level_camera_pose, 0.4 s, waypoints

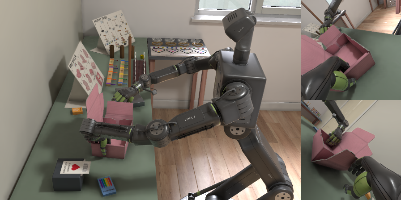R -128 906 1507, -46 82 -34, -50 -56 -66, 39, tips 15 20 124, 22 74 126, 4 73 125, -12 74 122, -28 76 109. L -170 942 1183, 3 100 -1, -26 0 -97, 3, tips 16 -38 125, 22 -58 125, 3 -55 125, -13 -53 122, -28 -54 109. Base. Camera 1755, 2 49 87, 100 -4 0
R468727627454582466450444434039t500500500i500500500m500500500r500500500l500500500 L457736546503600499474500403003t500500500i500500500m500500500r500500500l500500500 B500500500

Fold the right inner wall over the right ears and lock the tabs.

R466722616462580454468442425044t500497501i500503500m500503500r500503500l500503500 L457736546503600499474500403000t499471487i499516493m502510495r501503499
